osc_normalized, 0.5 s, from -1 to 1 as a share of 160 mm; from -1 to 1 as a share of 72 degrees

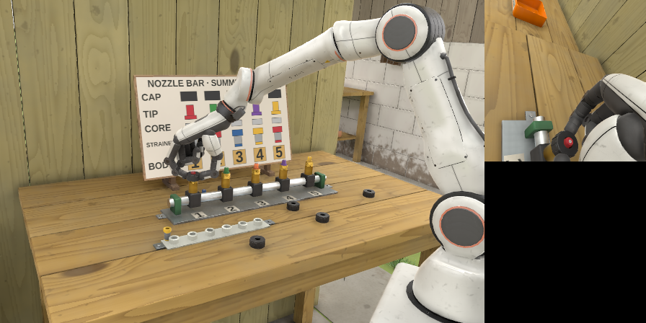R 716 -33 92, 1 1 -100, 90 44 2, 15, tips 23 40 154, 25 91 156, 9 62 91, -14 58 81, -31 59 74. Base. Camera 77 825 467, 48 -83 -29, -86 -51 5

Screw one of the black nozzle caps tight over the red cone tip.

[-0.006, -0.008, -0.001, -0.004, -0.002, -0.324, 1.00, 0.000, 0.000, 0.000, 0.000, 0.000, 0.000, 0.000, 0.014, -0.013, 0.002, 0.015, -0.008, 0.000, 0.000, 0.000, 0.000, 0.000, 0.000]
